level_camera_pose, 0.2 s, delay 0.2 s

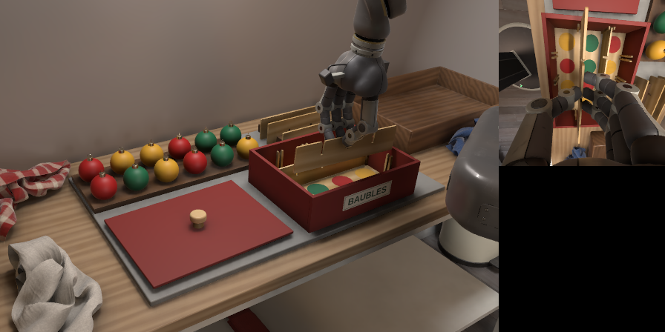R 210 466 967, -9 99 5, -53 -9 84, 0, tips 0 -12 175, 30 9 177, 0 9 177, -30 9 177. Base. Camera 628, 2 49 87, 100 -3 0
R552617492491599505447491584000t500500500i500500500m500500500r500500500 B500500500

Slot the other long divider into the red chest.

R552621492493600506447491584000t500524487i500487495m500488494r500487494
